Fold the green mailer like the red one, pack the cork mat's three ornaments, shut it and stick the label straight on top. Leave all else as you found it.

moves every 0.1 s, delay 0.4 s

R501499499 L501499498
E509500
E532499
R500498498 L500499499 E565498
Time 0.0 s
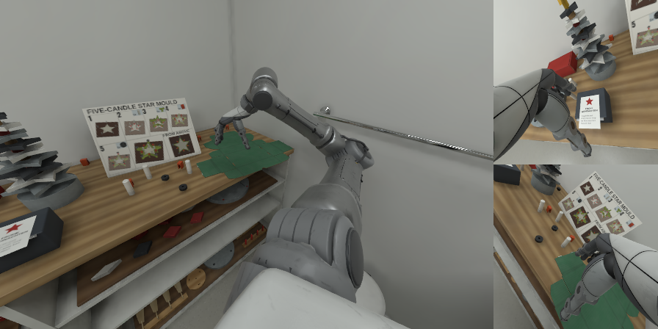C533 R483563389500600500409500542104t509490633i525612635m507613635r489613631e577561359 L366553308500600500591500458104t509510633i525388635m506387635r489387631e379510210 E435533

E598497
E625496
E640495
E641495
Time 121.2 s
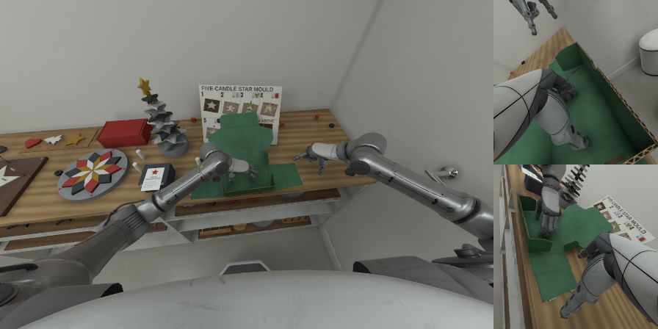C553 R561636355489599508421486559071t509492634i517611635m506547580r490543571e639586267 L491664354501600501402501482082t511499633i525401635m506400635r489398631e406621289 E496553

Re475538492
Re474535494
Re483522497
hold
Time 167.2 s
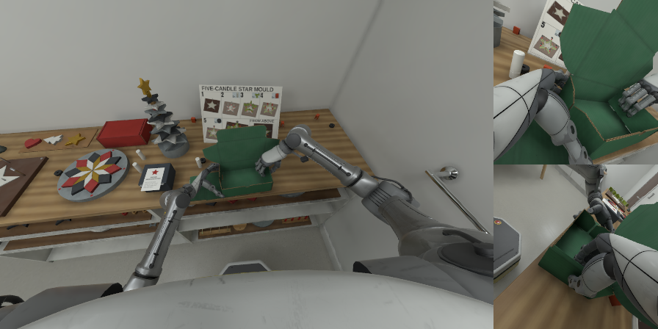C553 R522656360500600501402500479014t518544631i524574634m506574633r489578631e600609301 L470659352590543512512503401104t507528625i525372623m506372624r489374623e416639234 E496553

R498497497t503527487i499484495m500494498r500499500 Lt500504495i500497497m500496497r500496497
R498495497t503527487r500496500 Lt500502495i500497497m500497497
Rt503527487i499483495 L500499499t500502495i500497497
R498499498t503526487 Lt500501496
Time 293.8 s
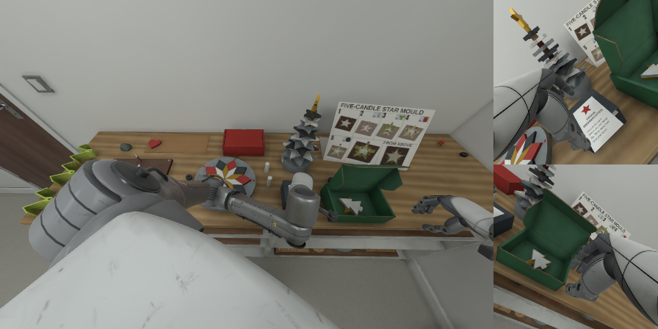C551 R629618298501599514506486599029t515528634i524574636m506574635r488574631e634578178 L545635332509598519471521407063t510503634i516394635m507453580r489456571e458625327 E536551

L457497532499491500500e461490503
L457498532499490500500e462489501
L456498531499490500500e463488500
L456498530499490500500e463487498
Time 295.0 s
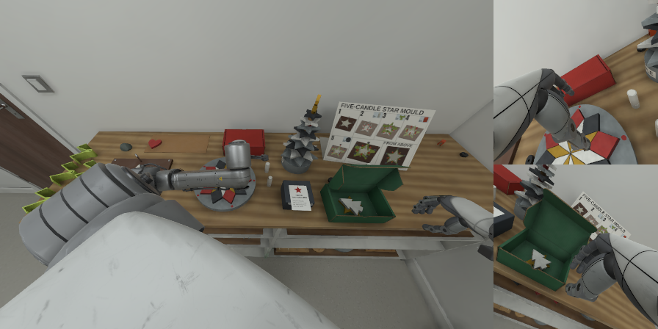C551 R630618298501599514506486599029t515528634i524574636m506574635r488574631e634578178 L492633370504599515511514402063t510503634i516394635m507453580r489456571e407612327 E536551

L452500522500489500500e476485489
L451499521500489500500
L451499521499489500500
L452500521499489500500e484487491
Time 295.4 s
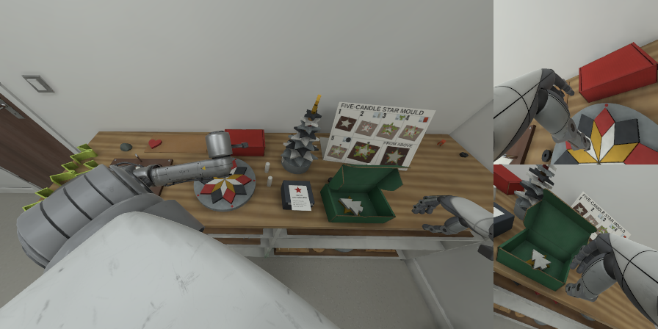C551 R630618298501599514506486599029t515528634i524574636m506574635r488574631e635578178 L469634380502599512529511405063t510503634i516394635m507453580r489456571e393605322 E536551

L452500521499490500500e486487493
L452500521499490500500e488488494
L452500521499489500500e491490496
L452499521499489500500e493491498
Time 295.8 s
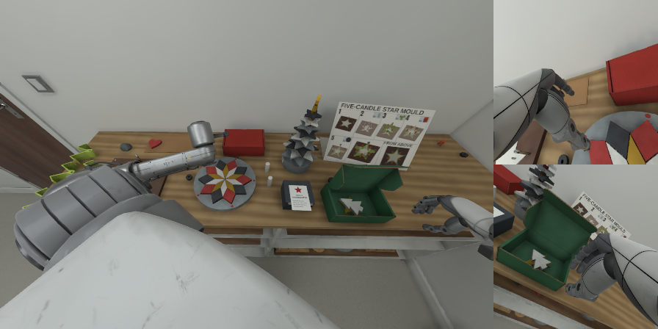C551 R630617298501599514506486599029t515528634i524574636m506574635r488574631e635578178 L449633390501599511544509411063t510503634i516394635m507453580r489456571e384598317 E536551

L452499521499489500500e495492500
L452500521499489500500e496492502
L452500521499489501500
L452499521499489501500
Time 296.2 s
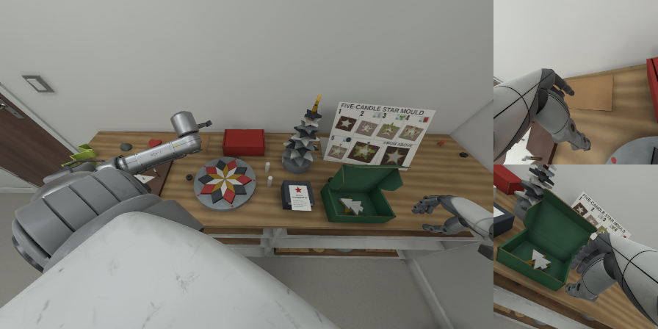C551 R630617298501599514506486599029t515528634i524574636m506574635r488574631e635578178 L428634400500600508557507418063t510503634i516394635m507453580r489456571e378593314 E536551

L452499521499489500500
L452500521499490500500e502492511
L452500521499490500500e503490514
L453500521499489500500
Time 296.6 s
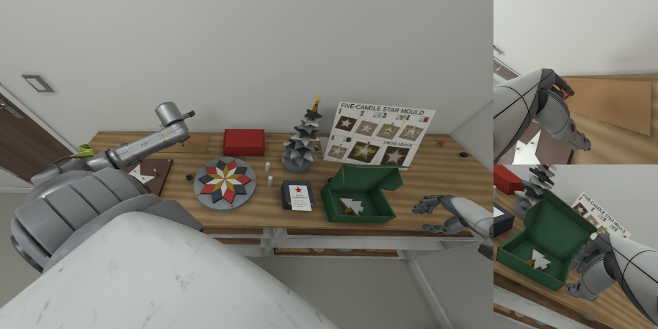C551 R630617298501599514506486599029t515528634i524574636m506574635r488574631e635578178 L408634409500600506570504429063t510503634i516394635m507453580r489456571e375589314 E536551

L453500521499489501500
L453499521499489501500
L453499521499489501500
L456499519499490501500
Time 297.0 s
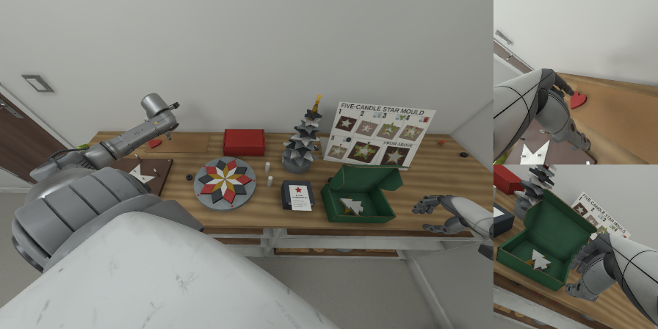C551 R630617298501599514506486599029t515528634i524574636m506574635r488574631e635578178 L387634419500600503580502440063t510503634i516394635m507453580r489456571e376586317 E536551

L473499511
L491499503500498501500
hold
hold
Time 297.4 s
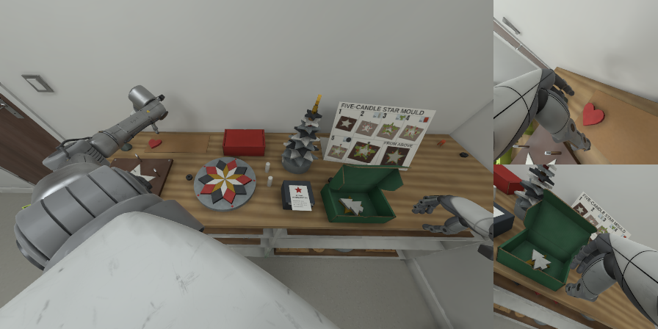C551 R630617298501599514506486599029t515528634i524574636m506574635r488574631e635578178 L367634428501600500589500454063t510503634i516394635m507453580r489456571e381583326 E536551

hold
hold
L501499499
L502499499
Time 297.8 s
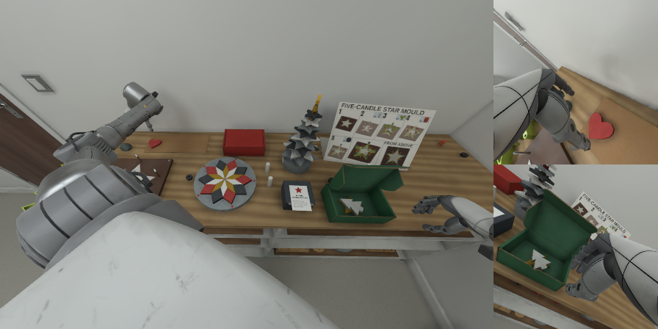C551 R630617298501599514506486599029t515528634i524574636m506574635r488574631e635578177 L359635431501600499591499459063t510503634i516394635m507453580r489456571e384582330 E536551

L502499498
hold
hold
hold
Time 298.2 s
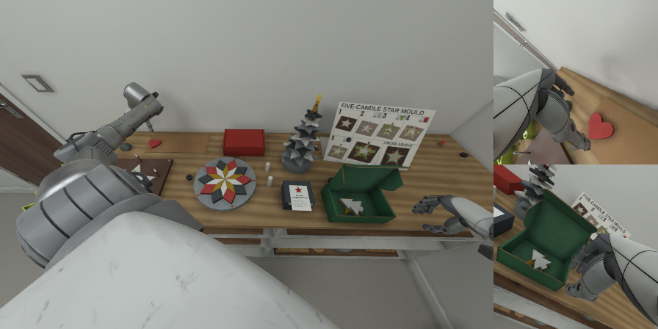C551 R630617298501599514506486599029t515528634i524574636m506574635r488574631e635578177 L360635431500600500591500459063t510503634i516394635m507453580r489456571e384582331 E536551

L500517499500498500500
L500534500500496500500e515514507
L500542500500495500500e518516508
L499538500501496500500
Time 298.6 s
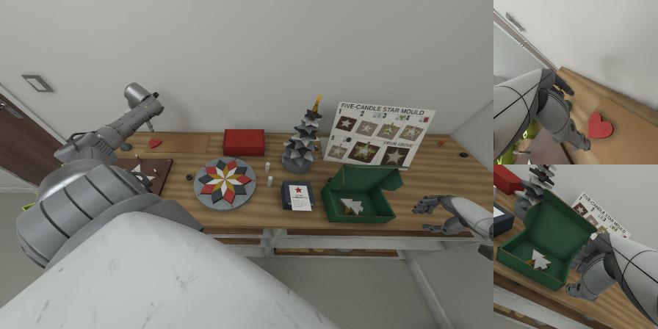C551 R630617298501599514506486599029t515528634i524574636m506574635r488574631e635578177 L360635431500600500591500459063t510503634i516394635m507453580r489456571e384582331 E536551

L500533499
L501526499
L500523498
L501521498
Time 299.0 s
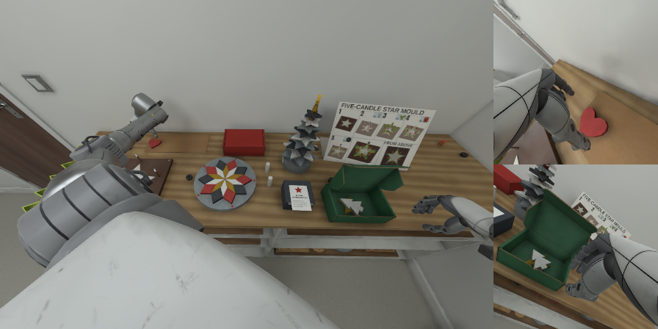C551 R630617298501599514506486599029t515528634i524574636m506574635r488574631e635578177 L360649432500600499593499464063t510503634i516394635m507453580r489456571e389587333 E536551

L500513499
hold
hold
Li500502500
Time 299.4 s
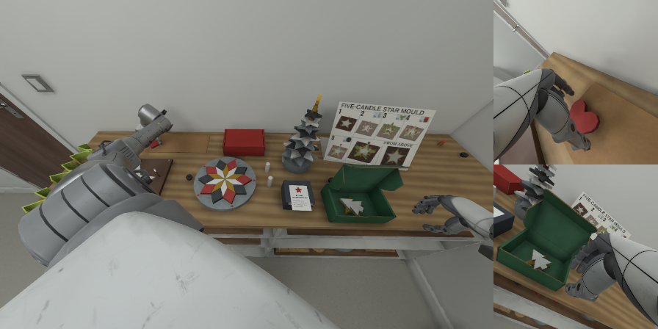C551 R630617298501599514506486599029t515528634i524574636m506574635r488574631e635578177 L360660432501600500594499465063t510503634i516394635m507453580r489456571e395592335 E536551

Lt500497500i500505500
hold
Lt500497500i500504500
Lt500497500i500504500
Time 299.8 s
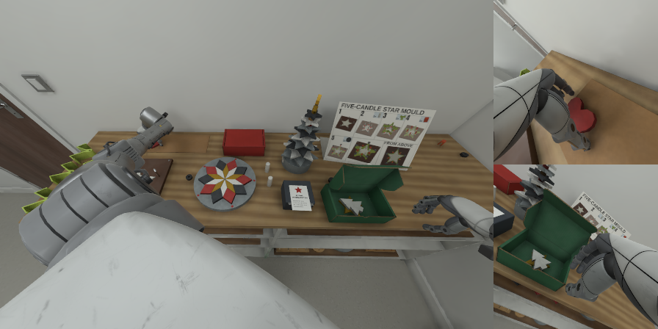C551 R630617298501599514506486599029t515528634i524574636m506574635r488574631e635578177 L360663432500600500594500465063t510503634i516394635m507453580r489456571e397594336 E536551

Lt500497500i500505500
Lt500497500i500504500
Lt500497500i500505500
Lt500497500i500505500
Lt500497500i500505500
Lt500497500i500505500
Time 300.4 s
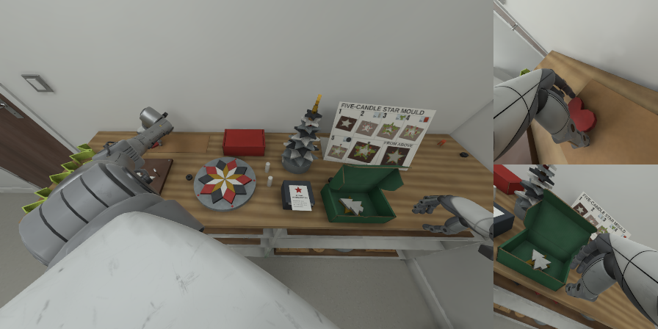C551 R630617298501599514506486599029t515528634i524574636m506574635r488574631e635578177 L360663432500600500594500465053t511498634i516403635m507453580r489456571e397594336 E536551

Li500505500
Lt500496500i501505500
Lt500485500i501515499m500500497r500500498
Lt501473498i502525497r500500497
Lt501471497i502528495m500500496r500500497
Lt502470496i503529495m500500497r500500497
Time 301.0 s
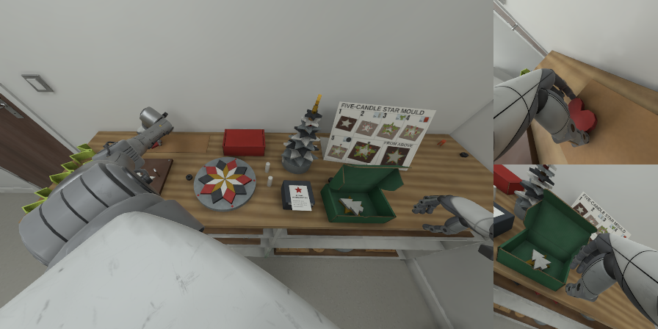C551 R630617298501599514506486599029t515528634i524574636m506574635r488574631e635578177 L360663432500600500594500465047t511495634i516410635m507453580r489456571e397594336 E536551

Lt501470496m500500497r500500497
L501498498500499500500t501471496m500500497r500500497
Lt502471496m500500497r500500497
L500499499500500500500t501471496m500500497r500499497
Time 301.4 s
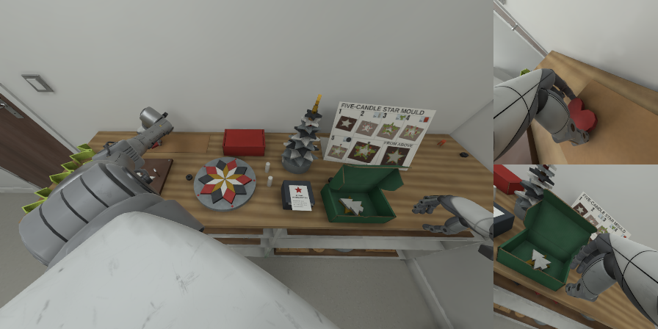C551 R630617298501599514506486599029t515528634i524574636m506574635r488574631e635578177 L360663432500600500594500465044t512492634i516411635m507453576r489456568e397594336 E536551

Lt501471496m500500497r500499497
Lt501471496m500500497r500499497
Lt501471496m500499497r500499498
Lt501471497
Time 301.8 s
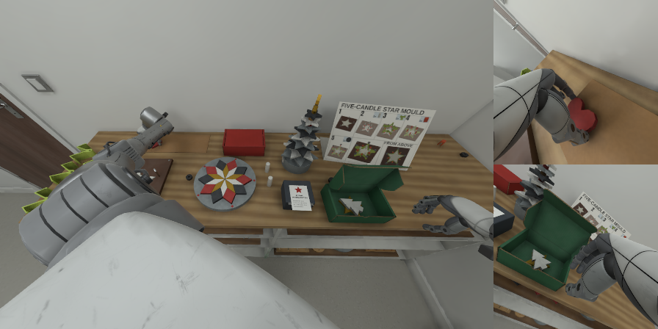C551 R630617298501599514506486599029t515528634i524574636m506574635r488574631e635578177 L360663432500600500594500466044t512492634i517411636m507453572r489456564e397594336 E536551

L500498498t501471497r500499499
Lt501471497
L499498498t502471496
Lt502471496
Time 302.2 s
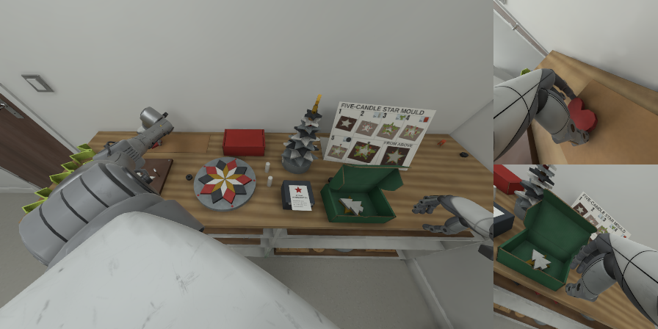C551 R630617298501599514506486599029t515528634i524574636m506574635r488574631e635578177 L359663432500600500594500465044t512492634i517411636m507452568r489454561e397594336 E536551

L500498498t502471497
Lt502471497
Lt502471497e505503502
Lt502471497e512510502
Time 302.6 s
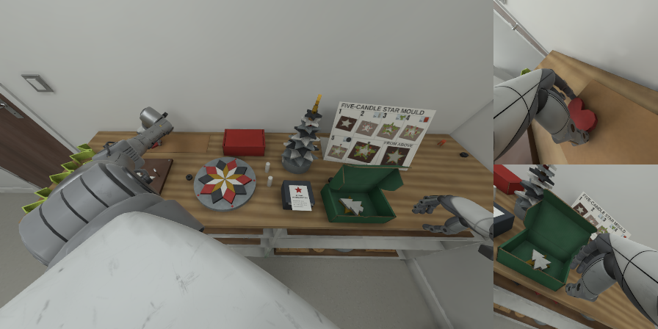C551 R630617298501599514506486599029t515528634i524574636m506574635r488574631e635578177 L359663432500600500594500465045t512492634i517411636m507452568r489454560e397594336 E536551

L501498499t502471497e518514503
Lt502471497e520515504
Lt502471497e521513505
Lt502471497e521512506
Lt502471497e522509507
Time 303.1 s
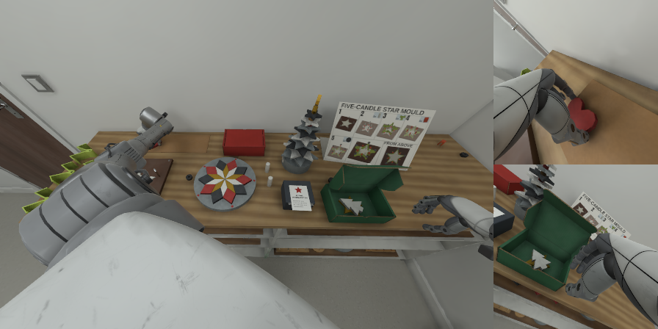C551 R630617298501599514506486599029t515528634i524574636m506574635r488574631e635578177 L359663432500600500594500465045t512492634i517411636m507452568r489454560e398596336 E536551

L500499498t502471497e519506507
Lt502471497e511502505
Lt502471497
Lt502471497
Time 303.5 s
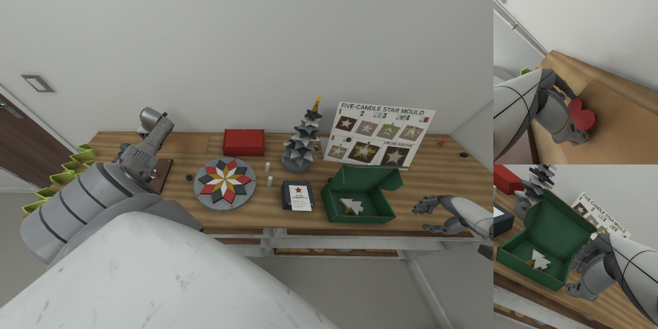C551 R630617298501599514506486599029t515528634i524574636m506574635r488574631e635578177 L359663432501600500594499465045t512492634i517411636m507452568r489454560e406601337 E536551

Lt502471497
Lt502471497
L500489498t502471497
L500474498t502471497
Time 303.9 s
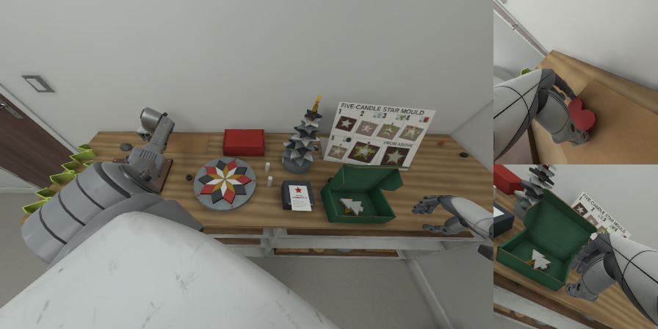C551 R630618298501599514506486599029t515528634i524574636m506574635r488574631e635578177 L359664432500600500594500465045t512492634i517411636m507452568r489454560e411603338 E536551

L502462498t502471497
L504458496500501500500t502471497
L513462492500503500500t503471497
L526469485501506500500t503471497
L537480478501508500500t503471497
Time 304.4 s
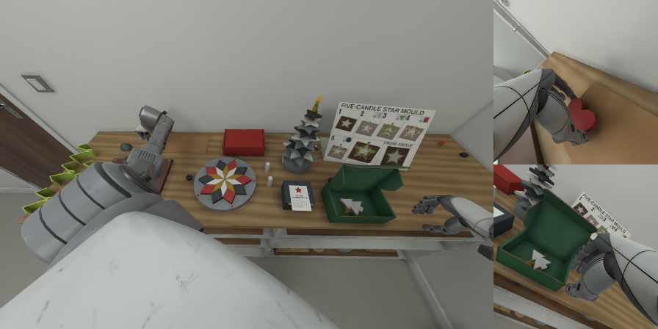C551 R630617298501599514506486599029t515528634i524574636m506574635r488574631e635578177 L359659431500600500594500465045t512492634i517411636m507452568r489454560e409603337 E536551

L543490473501510500500t503471497
L547496472501511500500t503471497
L548498472501511500500t503471497e505524471
L548499473501511500500t503471497e505520472
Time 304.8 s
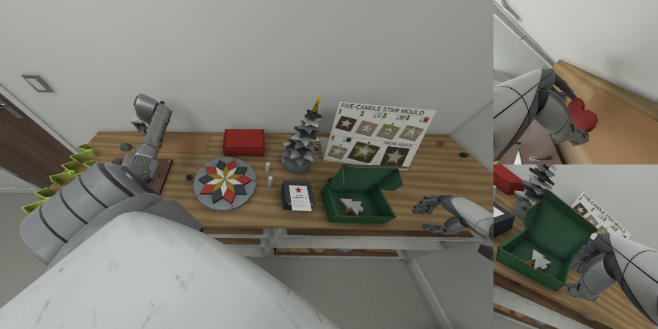C551 R630617298501599514506486599029t515528634i524574636m506574635r488574631e635578177 L365644428500600501592501461045t512492634i517411636m507452568r489454560e406607331 E536551

L547499472500511500500t503471497e507519474
L548499472500511500500t503471497e509517476
L548499472501511500500t503471497e510516477
L548499473501511500500t503471497e510514478
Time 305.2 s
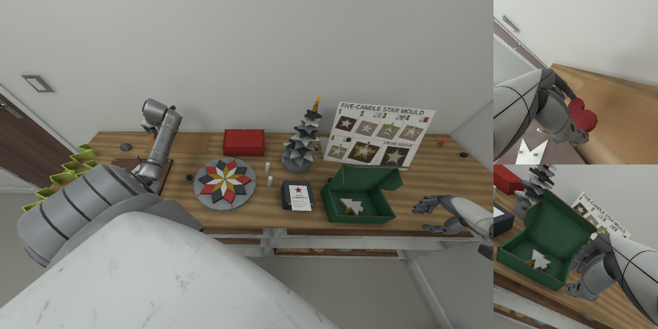C551 R630617298501599514506486599029t515528634i524574636m506574635r488574631e635578178 L384641418499600504585503448045t512492634i517411636m507452568r489454560e407619318 E536551

L547499472501511499500t503471497e510513479
L547498473501511499500t503471497e511512480
L547499473501511500500t503471497e511511482
L548499473501511500500t503471497e511510483
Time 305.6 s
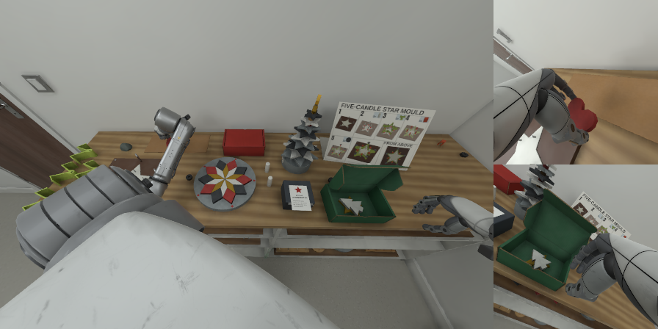C551 R630617298501599514506486599029t515528634i524574636m506574635r488574631e635578178 L404640406498600506576506435045t512492634i517411636m507452568r489454560e410626306 E536551

L548499473501511500500t503471497e512509484
L548499472500511500500t503471497e513508485
L548499472500511500500t503471497e513507486
L547499473501512500500t503471497e513507487
